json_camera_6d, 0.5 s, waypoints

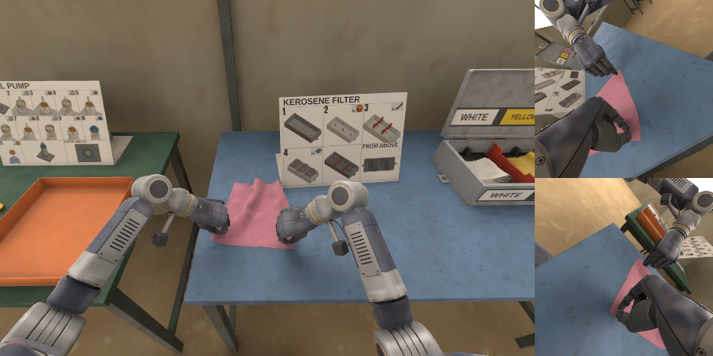R 62 177 671, 0 60 80, -100 1 -1, 0, tips 15 41 123, 16 54 125, 7 44 68, -10 41 61, -22 40 55. L -144 155 693, 0 57 82, -100 2 -1, 0, tips 15 -42 124, 16 -56 125, 7 -43 71, -10 -40 63, -22 -39 57. Base. Head 0 45. Camera 616, 0 -70 -71
{"right": {"position": [0.062, 0.177, 0.671], "rotation": [0.017, 0.801, -0.598, -1.000, 0.013, -0.011], "gripper": 0.000, "thumb": [0.015, 0.041, 0.123], "index": [0.016, 0.054, 0.125], "middle": [0.007, 0.044, 0.068], "ring": [-0.010, 0.041, 0.061], "little": [-0.022, 0.040, 0.055]}, "left": {"position": [-0.144, 0.155, 0.693], "rotation": [0.020, 0.821, -0.570, -1.000, 0.016, -0.012], "gripper": 0.000, "thumb": [0.015, -0.042, 0.124], "index": [0.016, -0.056, 0.125], "middle": [0.007, -0.043, 0.071], "ring": [-0.010, -0.040, 0.063], "little": [-0.022, -0.039, 0.057]}, "base": [0.000, 0.000, 0.000], "head": [-0.002, 0.786]}

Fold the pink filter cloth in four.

{"right": {"position": [0.073, 0.203, 0.647], "rotation": [0.017, 0.746, -0.666, -1.000, 0.012, -0.013], "gripper": 0.000, "thumb": [0.016, 0.040, 0.124], "index": [0.016, 0.054, 0.126], "middle": [0.007, 0.043, 0.072], "ring": [-0.010, 0.041, 0.064], "little": [-0.021, 0.040, 0.058]}, "left": {"position": [-0.135, 0.196, 0.654], "rotation": [0.016, 0.755, -0.656, -1.000, 0.013, -0.009], "gripper": 0.000, "thumb": [0.016, -0.042, 0.124], "index": [0.016, -0.056, 0.125], "middle": [0.007, -0.043, 0.072], "ring": [-0.010, -0.040, 0.064], "little": [-0.021, -0.040, 0.058]}, "base": [0.000, 0.000, 0.000], "head": [-0.003, 0.786]}
